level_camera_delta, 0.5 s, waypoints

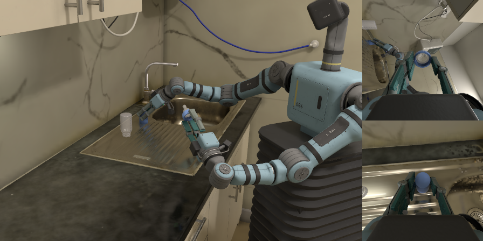R -156 615 1689, -64 70 32, 44 0 90, 35. L 44 444 1175, -38 -45 81, 19 -89 -41, 41. Camera 657, 1 36 93, 100 -2 0

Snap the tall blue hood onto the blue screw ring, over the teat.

R510487493499500500486 L500500500500500500487
